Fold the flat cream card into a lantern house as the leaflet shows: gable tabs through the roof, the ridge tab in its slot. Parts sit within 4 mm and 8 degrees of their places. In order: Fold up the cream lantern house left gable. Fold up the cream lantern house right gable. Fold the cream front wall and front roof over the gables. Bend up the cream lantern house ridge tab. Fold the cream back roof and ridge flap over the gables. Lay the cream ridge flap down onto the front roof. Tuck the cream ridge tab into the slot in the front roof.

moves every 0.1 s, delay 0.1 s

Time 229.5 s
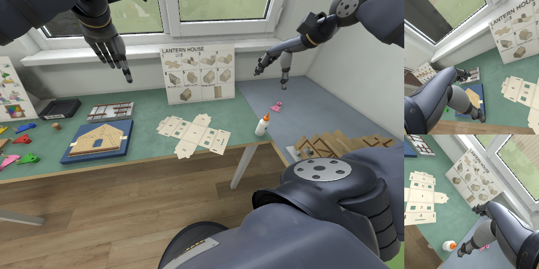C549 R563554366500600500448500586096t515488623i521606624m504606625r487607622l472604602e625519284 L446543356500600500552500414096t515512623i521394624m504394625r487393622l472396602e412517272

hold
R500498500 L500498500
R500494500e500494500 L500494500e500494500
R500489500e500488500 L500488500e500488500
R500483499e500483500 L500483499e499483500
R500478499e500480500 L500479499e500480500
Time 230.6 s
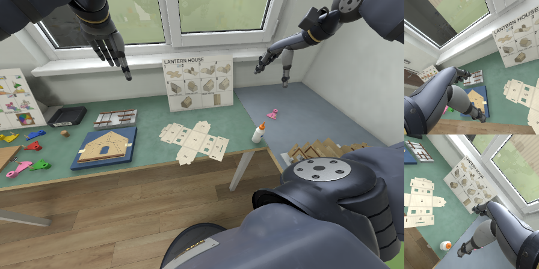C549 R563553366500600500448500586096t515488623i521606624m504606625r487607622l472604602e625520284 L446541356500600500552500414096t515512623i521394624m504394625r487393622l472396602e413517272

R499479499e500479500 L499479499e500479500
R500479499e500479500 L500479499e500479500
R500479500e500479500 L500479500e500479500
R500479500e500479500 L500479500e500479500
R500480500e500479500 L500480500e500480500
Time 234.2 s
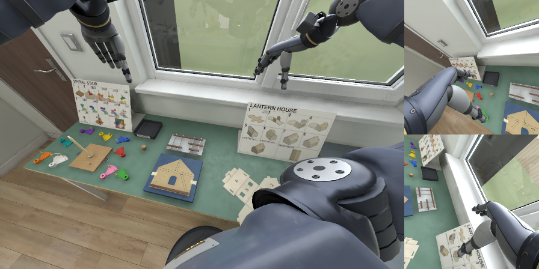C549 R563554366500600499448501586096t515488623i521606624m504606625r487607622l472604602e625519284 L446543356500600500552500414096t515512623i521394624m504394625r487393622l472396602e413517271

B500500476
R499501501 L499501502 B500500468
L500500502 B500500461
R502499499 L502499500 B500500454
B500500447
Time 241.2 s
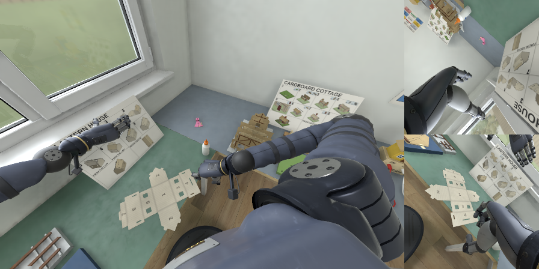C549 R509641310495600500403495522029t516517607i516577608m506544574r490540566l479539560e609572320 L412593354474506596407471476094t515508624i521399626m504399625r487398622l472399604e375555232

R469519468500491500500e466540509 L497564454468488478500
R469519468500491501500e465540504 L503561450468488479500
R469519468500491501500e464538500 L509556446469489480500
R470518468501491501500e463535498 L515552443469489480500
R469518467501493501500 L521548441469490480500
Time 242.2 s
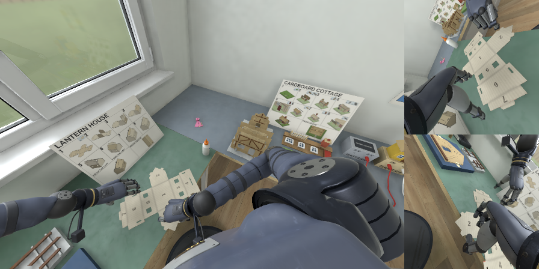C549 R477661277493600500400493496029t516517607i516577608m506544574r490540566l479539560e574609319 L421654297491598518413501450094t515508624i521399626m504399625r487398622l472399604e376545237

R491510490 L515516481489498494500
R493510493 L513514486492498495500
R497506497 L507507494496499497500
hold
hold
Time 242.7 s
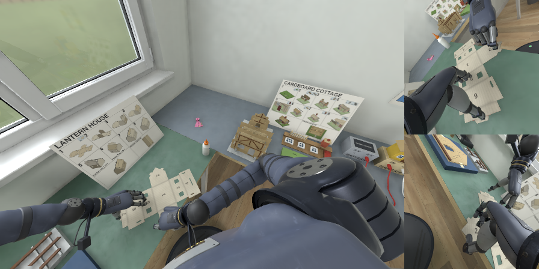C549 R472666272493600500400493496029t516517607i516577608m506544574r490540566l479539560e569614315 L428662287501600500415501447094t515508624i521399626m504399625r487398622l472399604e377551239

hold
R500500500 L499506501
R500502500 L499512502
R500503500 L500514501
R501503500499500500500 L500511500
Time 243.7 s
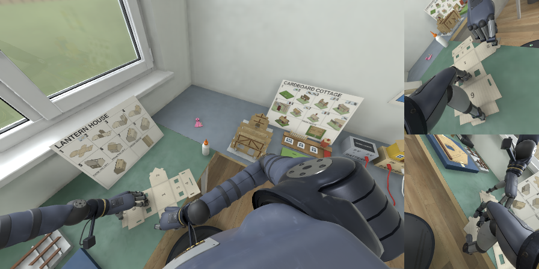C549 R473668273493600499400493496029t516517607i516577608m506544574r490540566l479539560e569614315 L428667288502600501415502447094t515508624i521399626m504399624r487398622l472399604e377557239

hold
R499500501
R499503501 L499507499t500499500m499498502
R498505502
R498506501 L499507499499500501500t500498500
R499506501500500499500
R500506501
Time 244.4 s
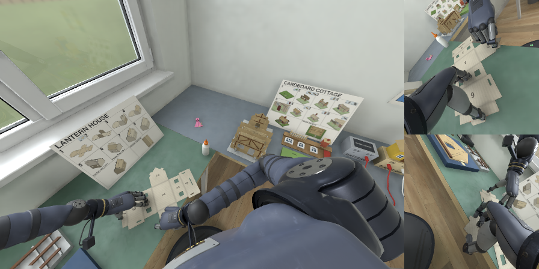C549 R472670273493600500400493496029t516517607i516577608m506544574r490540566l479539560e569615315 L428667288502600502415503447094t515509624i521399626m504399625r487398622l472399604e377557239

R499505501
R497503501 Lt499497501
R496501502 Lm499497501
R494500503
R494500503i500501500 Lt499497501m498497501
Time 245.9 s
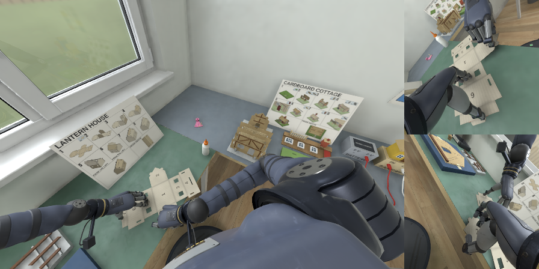C549 R470665274487599500401487496030t517516607i516578607m506544574r490540566l479539560e570614315 L428667288501600502415502447093t515508624i521400626m504399624r487398622l472399604e377557239

R494478512499500509500t498502499
R492478516500499507500 Lt500497501i500499500m500500501
R490480519500496505500 Li500498499
R488482521500493502500t498501499 Lt500497501
R485486525500491498500t497501499
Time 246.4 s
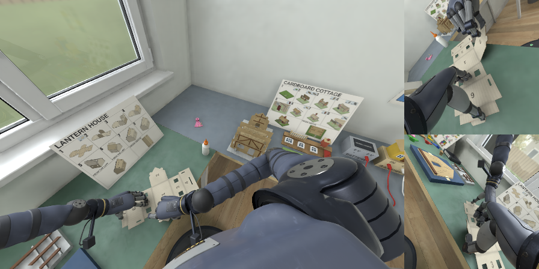C549 R466653280473596498404473494029t517517607i516578607m506544574r490540566l479539560e574609320 L428667288501600502415502447093t515508624i521400626m504400624r487398622l472399604e376557239

R483491528500490496500t498500500
R483496529500490496500
R484500530501490496500 Lt500498500
R484506529501490496500
R485513528500491497500t500499500e471466522
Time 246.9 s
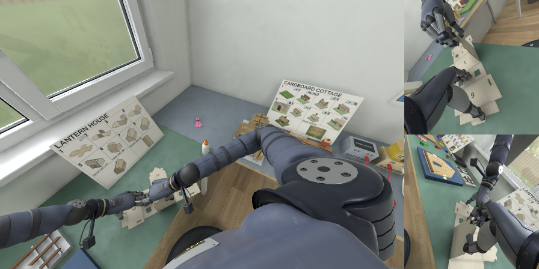C549 R459649294479598495405478477028t515517606i516578607m506544574r490540566l479539560e563592337 L428667288501600502415502447094t515508624i521398625m505400624r487398622l472399604e377557239

R486519524500491498500e468467518
R488522520500491498500e464468514
R491521514500492499500t501499500e464470510 Li500501500
R493519506499492500500
R496518506500494500500
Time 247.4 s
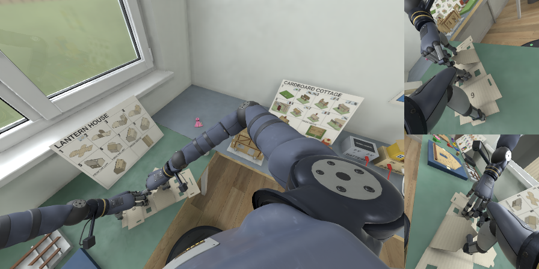C549 R453659305484598493410482460029t515517607i516578607m506544574r490540566l479539560e544575346 L428667288501600502415502447095t515509624i521399625m505400624r487398622l472399604e377557239

R497517510
R498517506
R499510503500500499500 Lt500498501
hold
hold
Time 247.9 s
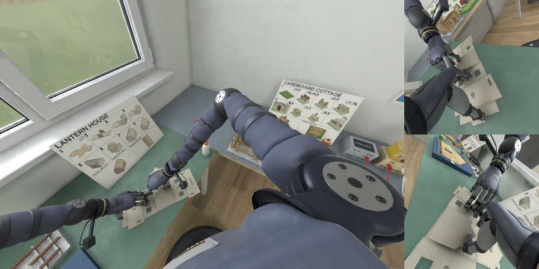C549 R451667308484598492412482456029t516516607i516577607m506544574r490540566l479539560e526564345 L428667288501600502415502447094t515509624i521399625m505399624r487398622l472399604e377557239

hold
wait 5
R500500500
R501493498
R503483494
R506475488e540516505
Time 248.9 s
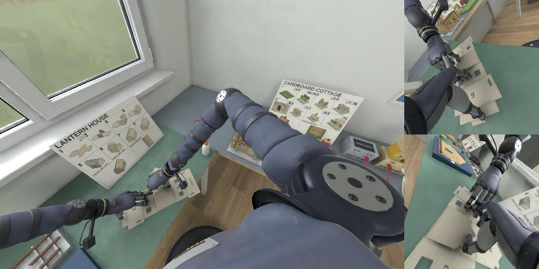C549 R451665308485599492412483456029t516516607i516577607m506544574r490540566l479539560e528564346 L428667288502600502415502447094t515509624i521399625m505400624r487398622l472399604e377557239

R509471483e543520502
R511473479e538522498
R512479475e530521496
R512486474
R512492476
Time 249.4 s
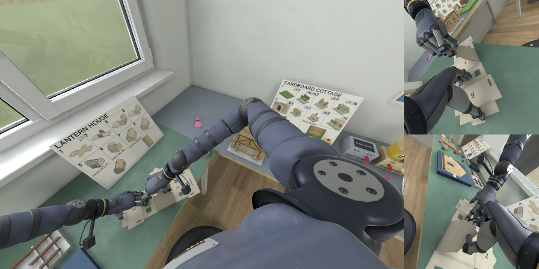C549 R457651297484598493412483456029t516516607i516578607m506544574r490540566l479539560e549575346 L428667288502600502415502447094t515509624i521399625m505400624r487398622l472399604e377557239

R510497479
R508499484
R506493493500498500500
R503486504501497500500
R500480516501495499500
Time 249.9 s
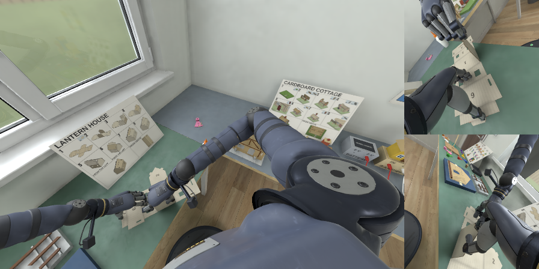C549 R462648288484598492413483455029t516516607i516578607m506544574r490540566l479539560e555581344 L428667288501600502415502447094t515509624i521399625m505400624r487398622l472399604e377556239

R497479525501494499500
R493485531501494499500
R490491534502494499500e486460507
R487495539502494499500e496486502
R484500541502493499500e502510499
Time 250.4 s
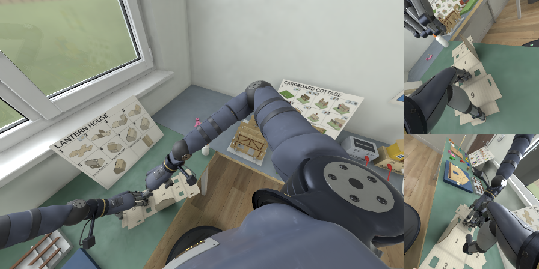C549 R461639299486599494417485446029t516516607i516578607m506544574r490540566l479539560e550559349 L428667288501600502415502447094t515509624i521399625m505400624r487398622l472399604e377556239

R482506542502492499500e498522497
R481511541502492500500e490524496
R479517538502492500500e483525494
R478523535502492499500e476525492
R480530530503492499500e470524490
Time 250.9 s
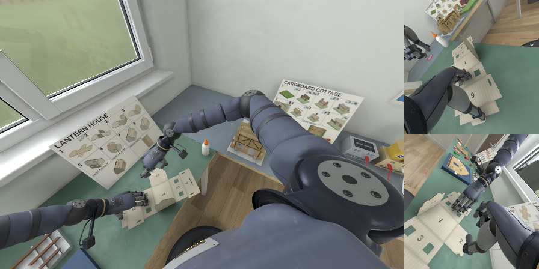C549 R451643323488599496426488434029t516516607i516578607m506544574r490540566l479539560e546569347 L428667288501600502415502447094t515509624i521399625m505400624r487398622l472399604e377557239

R481535525503493500500e468524488
R483537519503493500500
R488536513503494499500
R493530507502495500500
R496523503502496500500
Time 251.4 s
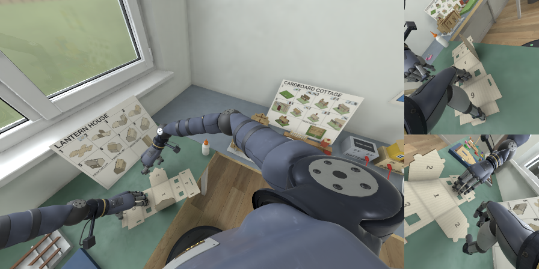C549 R441661335489599498436492424029t516516607i516578607m506544574r490540566l479539560e529583340 L428667288502600502415502447094t515509624i521399625m505400624r487398622l472399604e377557239

R498515502
hold
hold
hold
hold
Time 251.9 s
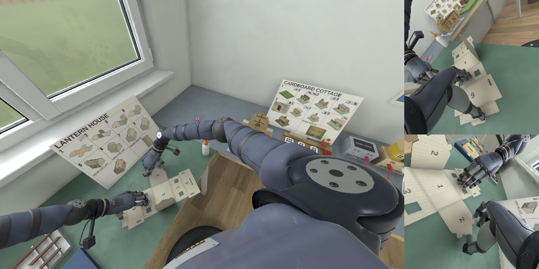C549 R440668336489599499439493421029t516516607i516578607m506544574r490540566l479539560e525587337 L428667288501600502415502447094t515509624i521399625m505400624r487398622l472399604e377557239

hold
hold
R499501501
hold
R499501501
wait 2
R500506501500500499500
R500511501
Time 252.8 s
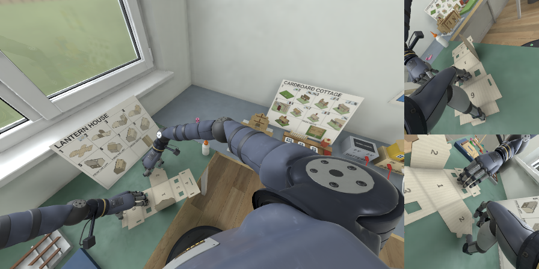C549 R440668336489599500439493421029t516516607i516578607m506544574r490540566l479539560e524587336 L428667288501600502415502447094t515509624i521399625m505400624r487398622l472399604e377557239

R500510500500499499500
R499507500
R498504499501500500500
R498503497
R498503495
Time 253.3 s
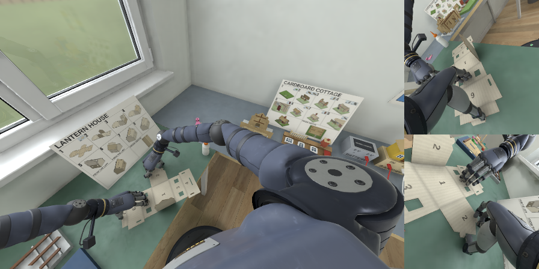C549 R440671336490600501439495421029t516516607i516578607m506544574r490540566l479539560e522589335 L428667288501600502415502447094t515509624i521399625m505400624r487398622l472399604e377557239

R498502493
R498502495
R498502496t502501500
R498500496
R498498496498500501500t503502499
R499495497497500501500t503503499e502497503
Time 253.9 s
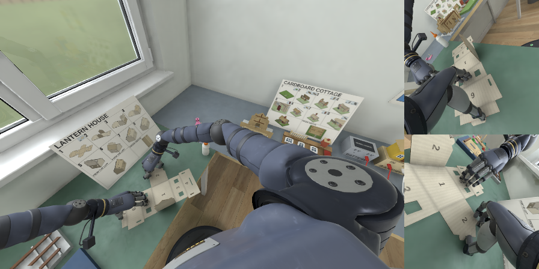C549 R440671334491600501439495421031t514515608i516578607m506544574r490540566l479539560e523589335 L428667288502600502415502447094t515509624i521399625m505400624r487398622l472399604e377557239

R499492496497500502500e503495504
R499488495496500503500t503503498
R500485494494500504500t503504498
R501482493492499505500
R502480490490499505500
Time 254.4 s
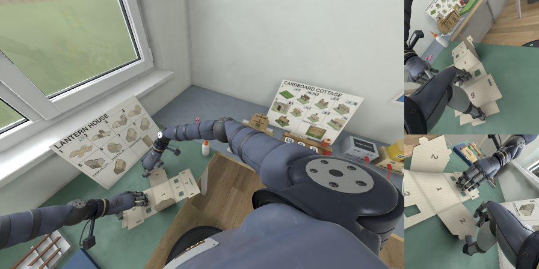C549 R440667334487599496440489421030t515515608i516578607m506544574r490540566l479539560e526587337 L428667288502600502415502447094t515509624i521399625m505400624r487398622l472399604e377557239

R504479486490499504500t503503498
R505480482492500502500
R506481479494504500500
R507484476496508499500t503501499e525490510
R509488472498509497500
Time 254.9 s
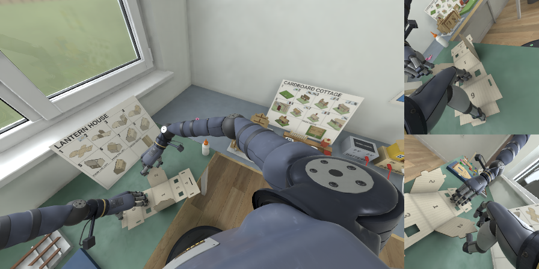C549 R443653328480596482440474425027t516518606i516578607m506544574r490540566l479539560e535586340 L428667288502600502415502447094t515509624i521399625m505400624r487398622l472399604e376557238

R511492470499509495500
R512498469501510495500t501499500
R512503469502510497500t500498500
R512508470501510498500t499498500e506484506 L499507499
R512513473501510498500t498498500e496483505
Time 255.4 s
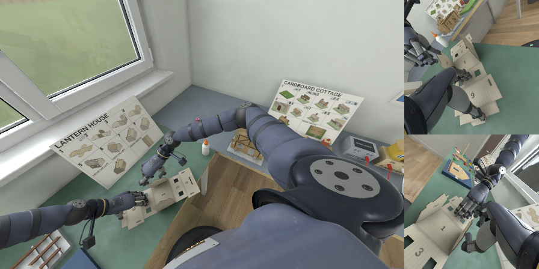C549 R450649313484598487426479436027t519518606i516578607m506544574r490540566l479539560e546577345 L428667288502600502415502447094t515509624i521399625m505400624r487398622l472399604e377557239

R509517478501509498500t498498500e489483504
R506519481500508499500t498498500e473477503
R505519479498506499500e450461500
R504519487499506499500t499499500e437456493
R503520498501508500500e454478490
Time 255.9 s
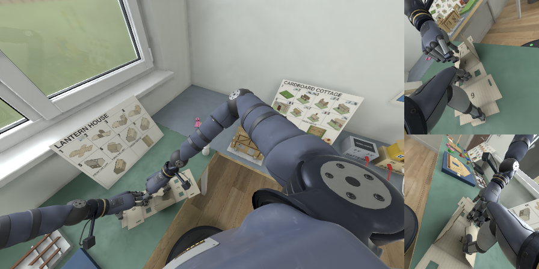C549 R455659299485598489416482449029t516516607i516578607m506544574r490540566l479539560e533563347 L428667288501600502415502447094t515509624i521399625m505400624r487398622l472399604e376557239

R503521501e480503493
R503519499e493512496
R501511499e497507498
R500504500501500499500t501500500e498502499
Rt501500500e501503500
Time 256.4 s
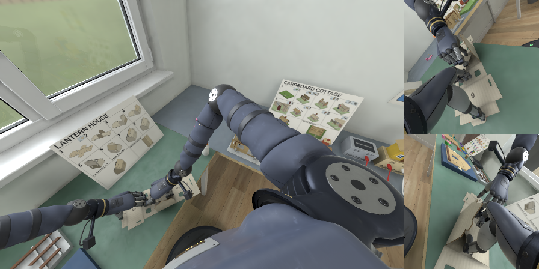C549 R456667298484598491413482455029t515517607i516578607m506544574r490540566l479539560e520560344 L428667288501600502415502447094t515509624i521399625m505400624r487398622l472399604e376557239

hold
hold
hold
hold
Rt501499500
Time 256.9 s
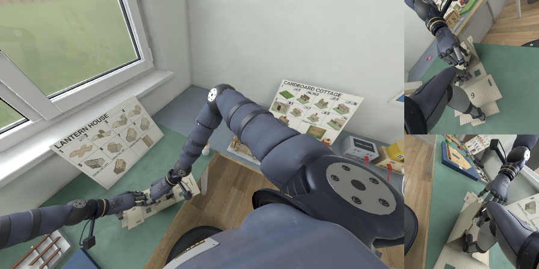C549 R456667299485599492412483455028t515517606i516578607m506544574r490540566l479539560e520560344 L428667288502600502415502447094t515509624i521399625m505400624r487398622l472399604e377557239

hold
R499502500
R499497500
R498490502
R496481507
R494475512
R490473518
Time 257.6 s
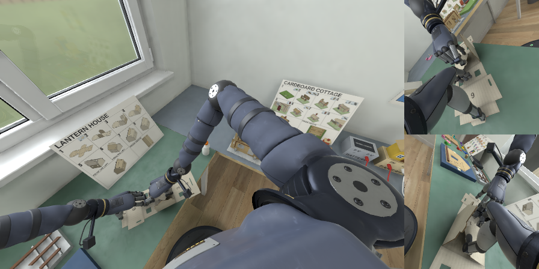C549 R456663300485599492412483455029t516517607i516578607m506544574r490540566l479539560e522556345 L428667288502600502415502447094t515509624i521399625m505400624r487398622l472399604e377557239

R487475522499500500500
R486481526
R487487529
R487493530
R488497527 L499506499
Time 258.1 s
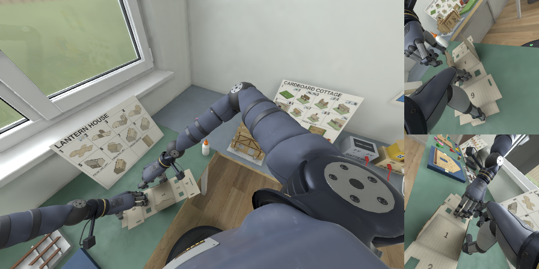C549 R449650312485599492412483455029t516517607i516578607m506544574r490540566l479539560e539563348 L428667288501600502415502447094t515509624i521399625m505400624r487398622l472399604e377557239

R497496521501501500500 L498502499
R509493516501503500500e511490503 L499497500
R522491516501504499500e519480505 L503494501
R533491516502505499500e528480504 L509493501t500501500i500499500m499500500
R543497511503506499500e533480502 L517494503
